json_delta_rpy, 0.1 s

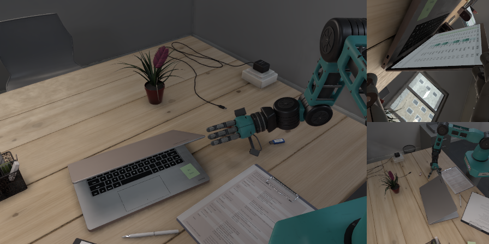R 484 161 86, 14 95 -28, -67 30 68, 106, tips 0 -72 117, 19 68 120, 0 62 123, -19 68 120. Camera -127 442 676, 74 -23 -63, -29 -96 1

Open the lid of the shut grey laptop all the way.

{"arm": {"position": {"x": -0.2, "y": 0.7, "z": -1.2}, "grip": 0.93, "thumb": {"thumb_x": 0.0, "thumb_y": 3.1, "thumb_z": -0.1}, "index": {"index_x": 0.0, "index_y": -4.0, "index_z": -0.1}, "middle": {"middle_x": 0.0, "middle_y": -2.4, "middle_z": 0.3}, "ring": {"ring_x": 0.0, "ring_y": -3.3, "ring_z": -0.1}}}
